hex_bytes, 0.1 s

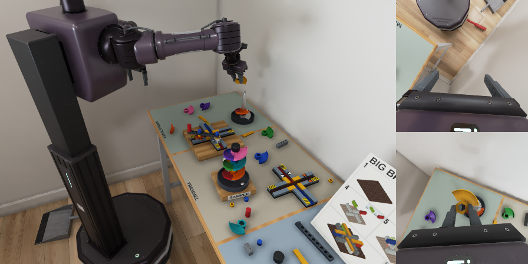R 187 588 1235, 26 91 33, 77 1 -63, 27. L -353 665 1405, 0 100 0, -81 0 58, 110. Base. Camera 797, -1 59 81, 100 2 0

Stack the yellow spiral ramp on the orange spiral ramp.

7D98B881B7CE80287ECB88027FA7FE800800800000800800800
